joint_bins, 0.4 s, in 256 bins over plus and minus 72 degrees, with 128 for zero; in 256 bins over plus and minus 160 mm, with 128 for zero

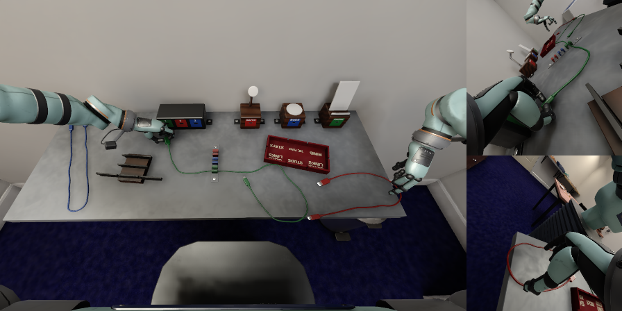R joints 29 83 -28 92 160 -135 -83, 346 -448 52, 0 0 -100, -86 51 0, 49, tips 13 -3 104, 13 81 105, 5 36 63. L joints 96 66 -126 87 4 42 48, 512 227 9, 4 -23 -97, -20 95 -24, 1, tips 17 -31 88, 15 -53 93, 5 -38 52. Torso joints 209. Base. Head 0 50. Camera 154 -1 514, 51 0 -86, 0 -100 0

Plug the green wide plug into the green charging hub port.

128 128 128 128 128 128 128 154 128 128 128 128 128 128 128 128 128 128 128 128 129 129 125 129 0 128 128 128 128 128 128 128 128 128 128 128 128 128 128 128
